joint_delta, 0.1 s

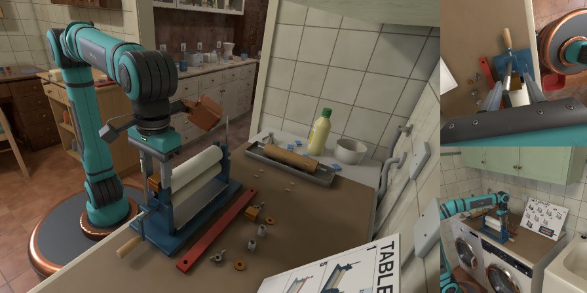R joints 42 -5 97 0 88 -103, 463 -363 187, 0 0 -100, -87 49 0, 47. Base. Camera 626 -764 510, -6 87 -49, 99 10 7

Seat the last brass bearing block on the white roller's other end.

R489508468500523511500 B500500500
